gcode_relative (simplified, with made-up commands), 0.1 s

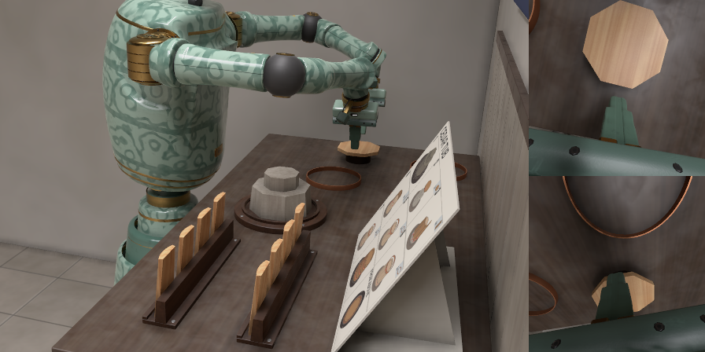R 517 66 74, 1 31 -95, -100 -1 -1, 0. L 514 231 65, 0 -32 -95, -100 -2 0, 0. Base. Camera 724 -1509 586, -26 90 -36, 96 28 2

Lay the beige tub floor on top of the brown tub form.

T1 G91 G1 X-0.4 Y0.3 Z-4.8 A0.0 B0.0 C0.0 S0.5
T2 G91 G1 X0.7 Y-1.0 Z-4.7 A0.2 B0.1 C-0.3 S0.1
